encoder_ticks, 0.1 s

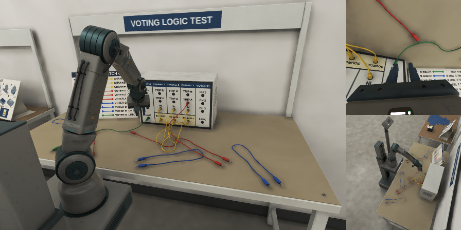R joints 46 18 47 118 3 22 -31, 570 5 108, 46 21 -86, -42 91 0, 27. Torso joints 454. Base. Camera -413 -493 544, 88 28 -39, 29 -96 -4
2576,2256,2583,3396,2077,2296,1696,27,454,0,0,2048

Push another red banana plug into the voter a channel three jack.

2716,2310,2723,3392,2096,2366,1481,27,454,0,0,2048
